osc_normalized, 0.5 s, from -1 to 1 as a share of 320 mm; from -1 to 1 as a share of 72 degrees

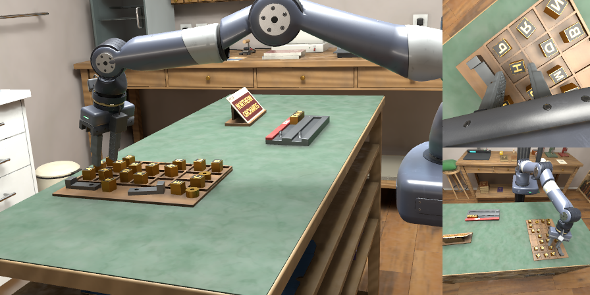R 776 181 919, 26 -6 -96, -21 -98 0, 36. Base. Camera 13 1096 1243, 45 -86 -26, -89 -45 -6

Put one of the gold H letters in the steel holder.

[-0.001, -0.005, -0.014, 0.000, 0.000, 0.000, 0.34, 0.000, 0.000, 0.000]
